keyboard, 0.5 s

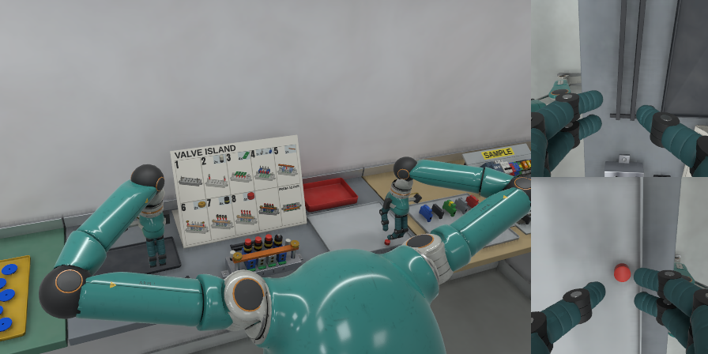R 462 927 1075, 2 100 -3, 36 -3 -93, 24, tips 0 -21 145, 12 20 146, -12 20 146. L -225 828 819, 0 100 0, -35 0 94, 28, tips 0 23 145, 12 -22 147, -12 -23 147. Base. Camera 982, 4 57 82, 100 -7 0

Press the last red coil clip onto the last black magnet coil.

R> a4 f23 w11
